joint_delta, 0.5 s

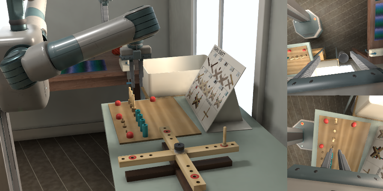R joints 109 9 -101 103 -73 78 1, 507 58 151, 0 -1 -100, 100 0 0, 23. L joints 2 118 13 103 121 -97 18, 424 542 344, 0 0 -100, 0 100 0, 128. Torso joints 623. Base. Camera 267 -1494 673, 16 93 -34, 98 -18 -4

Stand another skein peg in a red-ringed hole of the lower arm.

R486452490489485477535500 L500501501500501500500500 B500500500
